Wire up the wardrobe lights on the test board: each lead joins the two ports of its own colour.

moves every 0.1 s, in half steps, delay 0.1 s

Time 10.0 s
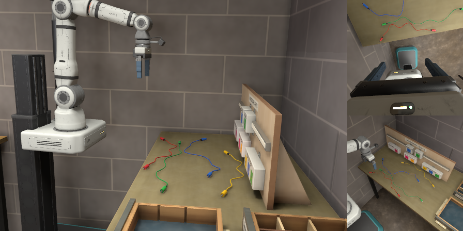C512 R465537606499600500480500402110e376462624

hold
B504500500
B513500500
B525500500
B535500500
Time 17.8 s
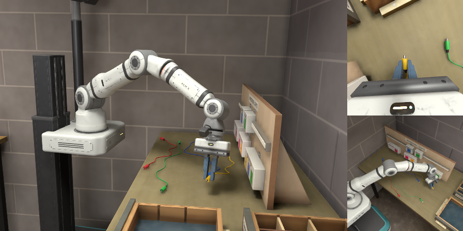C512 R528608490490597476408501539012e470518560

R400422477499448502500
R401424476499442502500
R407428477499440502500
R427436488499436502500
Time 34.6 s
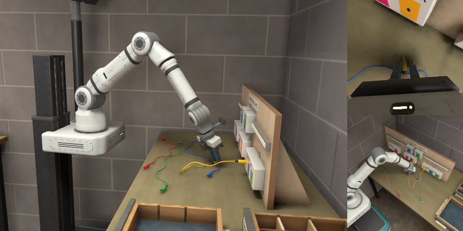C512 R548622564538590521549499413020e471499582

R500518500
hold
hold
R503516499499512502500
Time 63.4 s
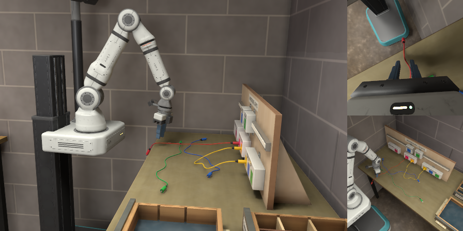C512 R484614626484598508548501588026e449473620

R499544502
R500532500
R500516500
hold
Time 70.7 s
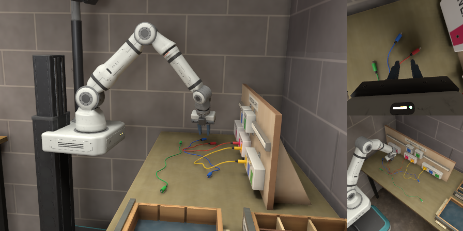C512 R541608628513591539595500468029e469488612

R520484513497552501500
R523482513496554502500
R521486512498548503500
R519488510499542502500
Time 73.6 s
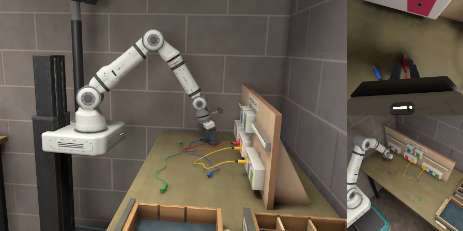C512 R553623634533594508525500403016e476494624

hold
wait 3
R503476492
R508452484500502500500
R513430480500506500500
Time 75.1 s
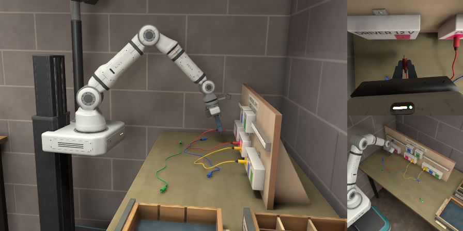C512 R563605632534594499496500400012e471490626

R536524507
R516516505
R505506503
hold
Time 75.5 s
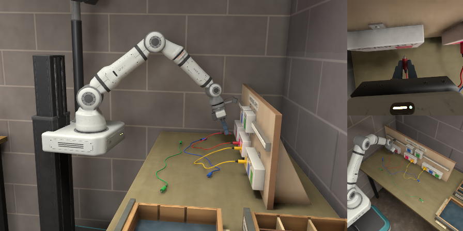C512 R570609633534594496490500401012e477497627

hold
R509500497
R519500493
R522500493
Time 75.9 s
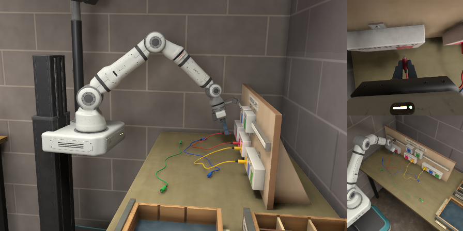C512 R571610633534594496490500401012e478497627

R519500496
R516498498
R514500497
R514500497
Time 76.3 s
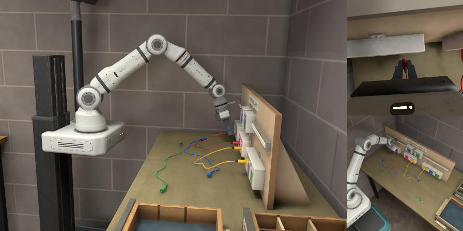C512 R575610632534594496490500401012e480500627

R512498496
R513498499
R511498498
hold
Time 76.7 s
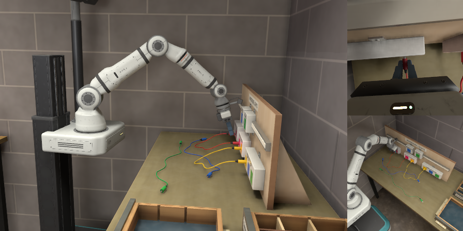C512 R576610632532595496490500400012e481501627

hold
R518500498
R529498495500500493500
R539498495
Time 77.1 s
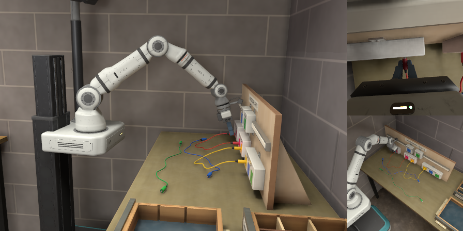C512 R576610632532595496490500401012e481501627

R545498494499500490500
R545498494
hold
hold
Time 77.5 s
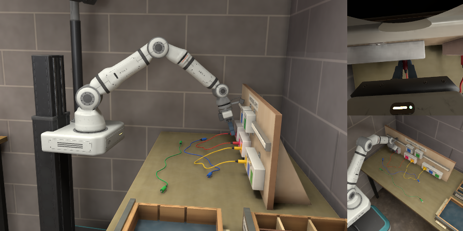C512 R578610632532595496490500401012e482503627

R527498496
R516498498500500493500
R506498499
R497498501499502497500
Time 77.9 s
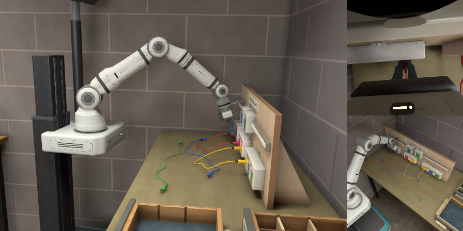C512 R578610632533594496490500401012e482502627

R496498499
R496498499500500500500
hold
hold
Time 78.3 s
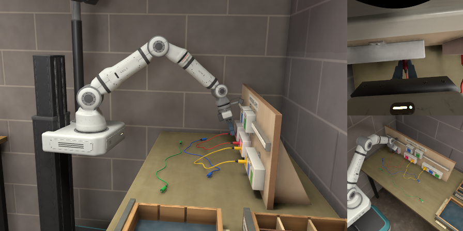C512 R578610632534594496490500401012e481501627

R497498501500500500514
hold
R498498499
hold
hold
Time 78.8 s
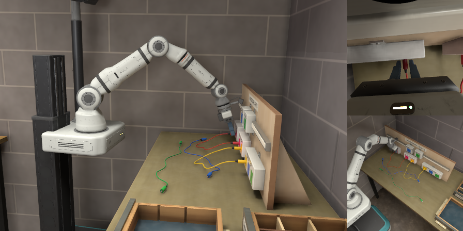C512 R577610632534594496490500401026e481501627

hold
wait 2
R491482503500496500500
R478464507500490500500
R457450517500482500500
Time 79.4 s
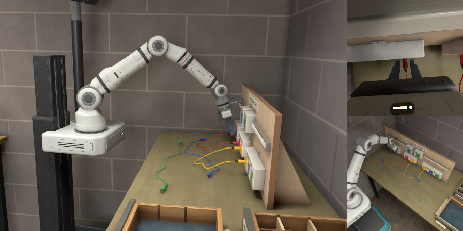C512 R577608632534594497491500400026e481501627

R437456526500472500500
R419472540500460500500
R408488549501454498503
R400504557501450498500
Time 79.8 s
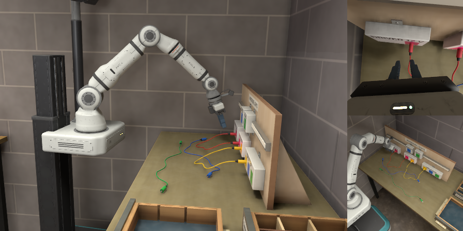C512 R563600638534594504513500401026e471490627

R402512558500450500500
R412516550500456500500
R430514540500464500500
R455522525499472502500
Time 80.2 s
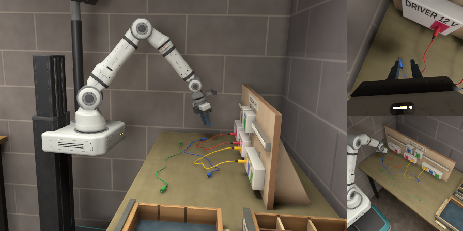C512 R544603648532594515543500410029e461482628

R477532513499480502500
R492540504499488502500
R497538501499492502500
R498524499
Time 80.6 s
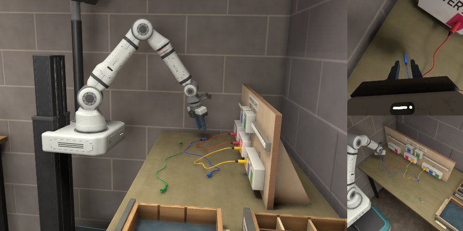C512 R540609650529594518554500416029e462483629

hold
R500500500
hold
hold
R507518504500498500500
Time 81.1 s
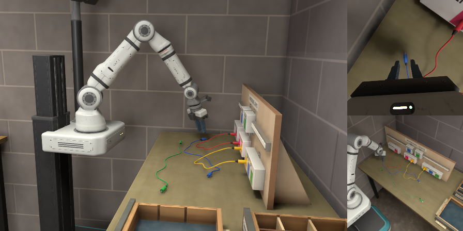C512 R540611650528594518555500417029e464484630

R513536506
R514550507
R509550504
R502540501
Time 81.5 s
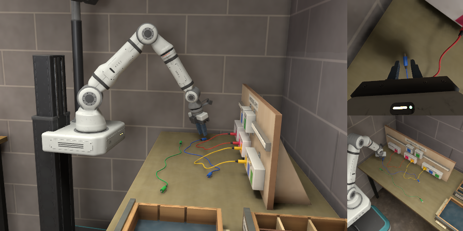C512 R542617651528594519556500417029e468488631

R500528500
R500514500
hold
hold
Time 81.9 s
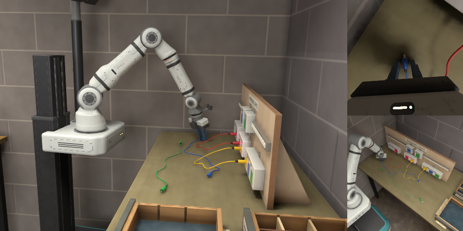C512 R542623652528594519556500417029e472492631

R500502500500498500471
R500500500
hold
hold
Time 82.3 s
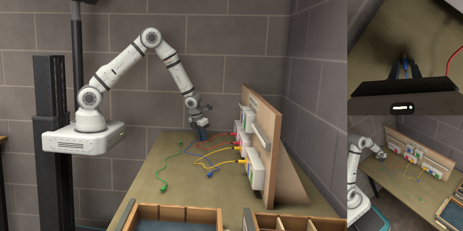C512 R542623652528594519557500418023e472492631

hold
hold
hold
hold
R501476498500502500500
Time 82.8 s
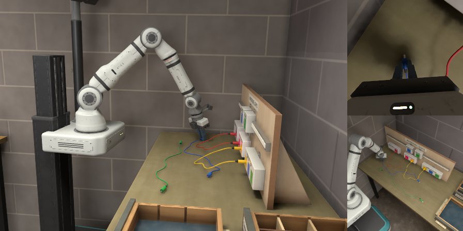C512 R542623652528594519557500418012e472492631

R502452494
R509426479500506500500
R515418462500512500500
R527416437500520500500
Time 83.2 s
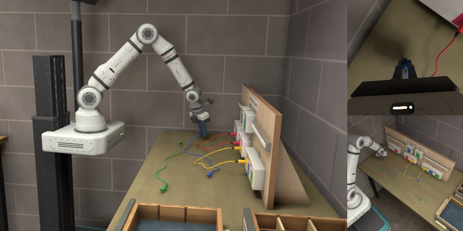C512 R543613649529594518554500416012e468487630

R535422418501526498500
R541428402501532498500
R541432395501536498500
R535434389500538500500
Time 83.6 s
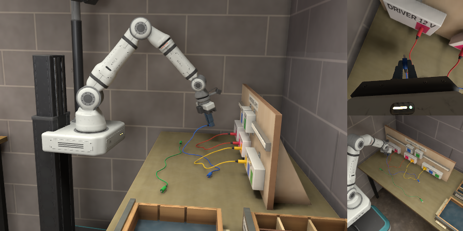C512 R551598633532594513538500407012e462482623

R532432387500538500500
R525430385499536502500
R519432388499536502500
R516440393497534501500
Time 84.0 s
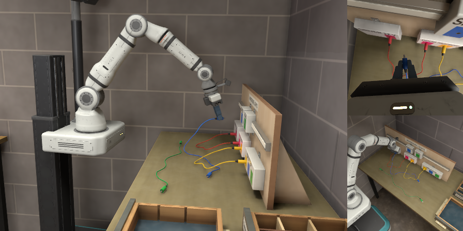C512 R557584610534594505513501401012e459479615

R516450403498530499500
R521472418500524500500
R525492433500518500500
R528510454499510502500
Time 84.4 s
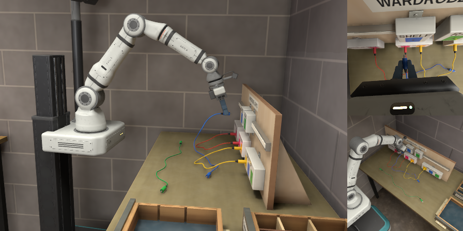C512 R561576592534594498493500400012e458479609

R523518472
R513516487500502500500
R505506496
hold
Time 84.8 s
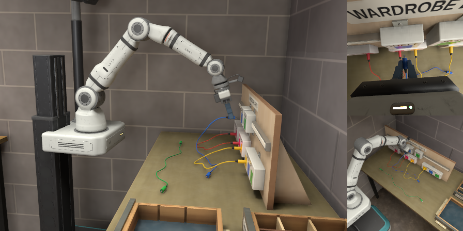C512 R565579586534594497490500401012e463483606

hold
hold
R513500499
R523500498
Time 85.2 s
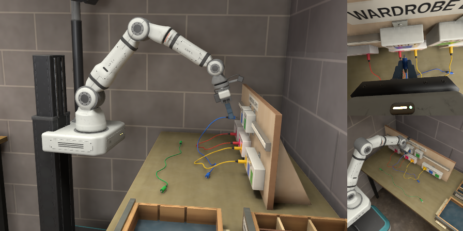C512 R565578586534594497489500401012e463483606

R527502499
R523500498
R518500498
R516500498
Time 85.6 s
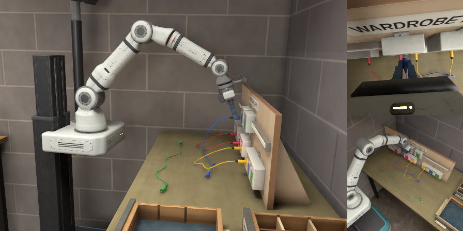C512 R570579586533594497489500401012e466486606

R513500499
hold
hold
hold
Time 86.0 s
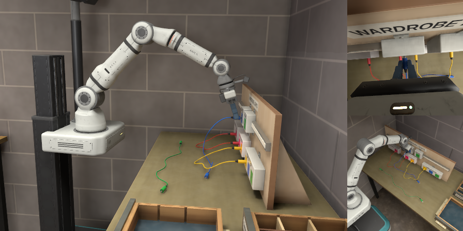C512 R571579586533594496489500401012e468488605

hold
R518500498499498494500
R528500497
R538500496500500493500
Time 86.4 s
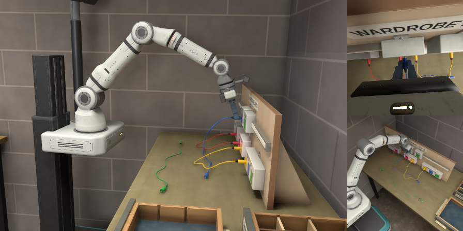C512 R571579586533594497490500401012e468488605

R544498495499500490500
hold
R538498496
hold
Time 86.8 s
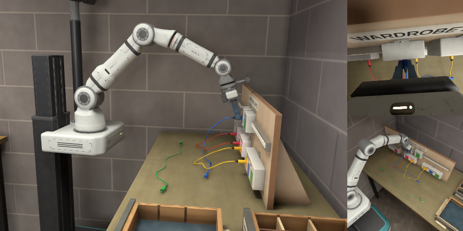C512 R572579586532595497490500401012e470490605

hold
R526498498498500492500
R514498500
R504498501499500494500
R497498501
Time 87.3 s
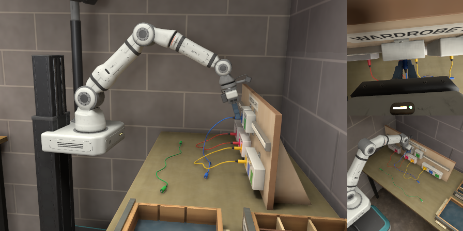C512 R572579586532595497490500401012e469489605

hold
R497498501
R497498501500500500500
hold
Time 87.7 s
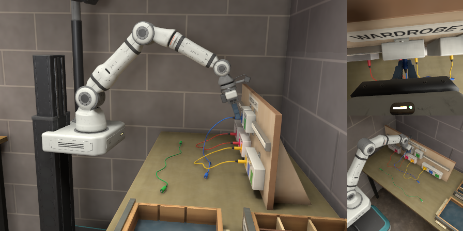C512 R572579586534594497490500401012e468488605

hold
R497498501500500500514
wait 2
R500500500
hold
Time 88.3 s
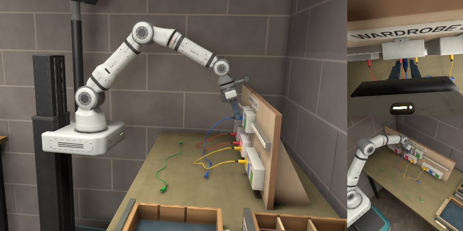C512 R572578586534594496490500401026e468488605

hold
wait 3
R488478500499504502500
R474458500499512502500
R449444493501526503500
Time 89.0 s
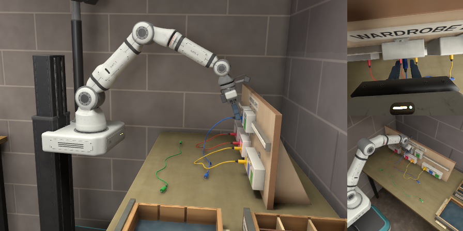C512 R572578586534594496489500401026e467487605

R426452485502542504500
R408480473502554504500
R397512463504562505500
R398540454504564505500
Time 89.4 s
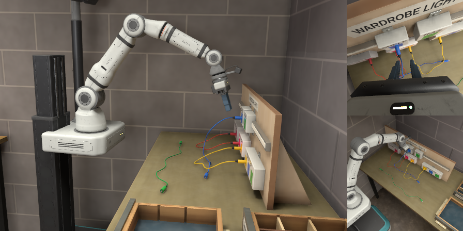C512 R559569583530595488464500407026e456479607

R407552448503566507503
R420556440504566505500
R435554431504566505500
R451554418503566502500
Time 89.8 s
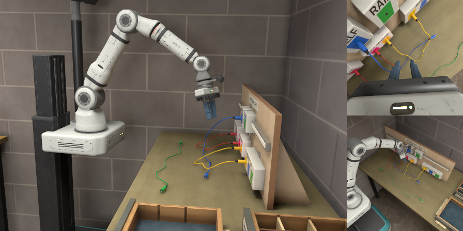C512 R540578572519596479427500432026e450475606

R465554408503566502500
R480552400502564501500
R491550394502564501500
R498554394500564500500
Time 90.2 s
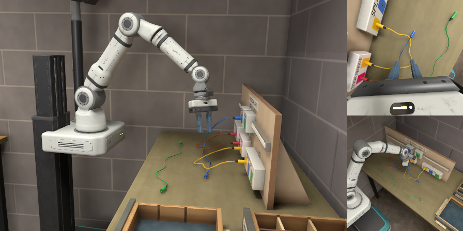C512 R533589554508597476404500471029e456480597

R499558399500562500500
R499564418500552500500
R499564440498542499500
R499560466498528499500
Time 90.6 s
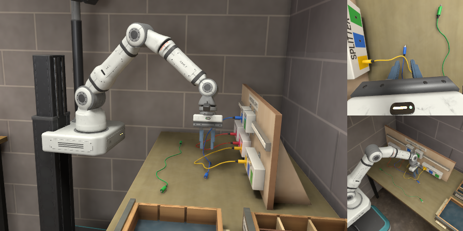C512 R533600535496597475401500513029e466492585

R500548486497516501500
R501526496500508500500
R500508500
R500500500500500500500
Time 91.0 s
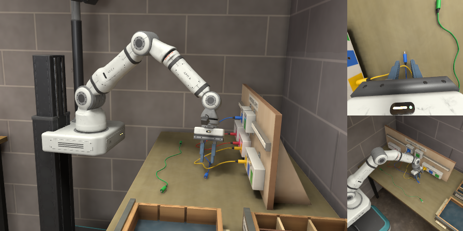C512 R533610530493597475404500527029e470499581

R499500502
hold
R498510496500500500493
R495528489
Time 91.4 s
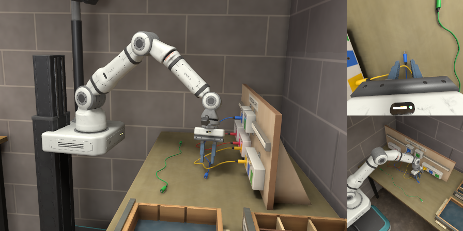C512 R533610530493597475404500527029e470499581

R495546485500500500493
R498554489
R499550494
R498538499
